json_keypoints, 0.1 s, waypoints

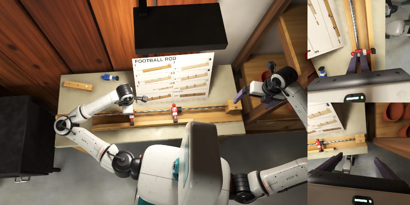R 413 -259 303, 0 0 -100, 0 -100 0, 128. L 338 298 99, 0 0 -100, -97 -25 0, 11. Base. Camera 9 108 1216, 33 6 -94, 19 -98 0
{"right": {"points": [413.3, -259.0, 423.1, 413.5, -184.9, 303.2, 413.4, -332.9, 302.9]}, "left": {"points": [337.7, 298.0, 219.3, 322.8, 293.9, 99.3, 352.6, 301.7, 99.3]}, "base": [0.0, 0.0, 0.000]}

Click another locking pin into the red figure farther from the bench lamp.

{"right": {"points": [413.6, -258.7, 423.0, 413.8, -184.6, 303.1, 413.8, -332.6, 302.9]}, "left": {"points": [337.7, 298.3, 205.1, 327.8, 296.3, 85.1, 347.1, 301.4, 85.1]}}
